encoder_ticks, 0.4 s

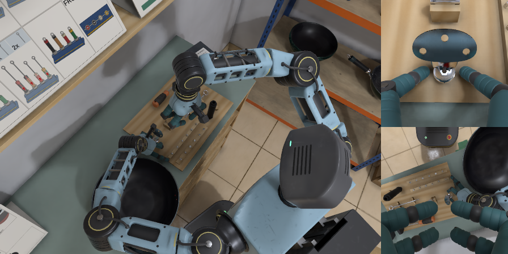R joints 129 -1 -96 70 129 -97 -19, 404 73 370, 0 0 -100, 0 100 0, 13, tips 19 -15 109, 19 15 109, -19 15 109, -19 -15 109. L joints 78 46 -101 92 -83 44 -123, 522 118 17, 16 -47 -87, -95 -32 0, 37, tips 19 27 131, 19 -27 131, -19 -91 115, -19 91 116. Torso joints 726. Base. Camera 105 348 1090, 32 -34 -88, -60 -80 9
3520,2039,951,2846,3519,941,1834,13,19,-15,109,19,15,109,-19,15,109,-19,-15,109,2935,2576,896,3095,1102,2545,651,37,19,27,131,19,-27,131,-19,-91,115,-19,91,116,726,0,0,2048

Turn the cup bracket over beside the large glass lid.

3520,2039,951,2844,3519,941,1834,13,19,-14,109,19,15,109,-19,15,109,-19,-15,109,2933,2575,896,3092,1102,2543,649,10,19,17,131,19,-17,131,-19,-89,118,-19,91,116,726,0,0,2048
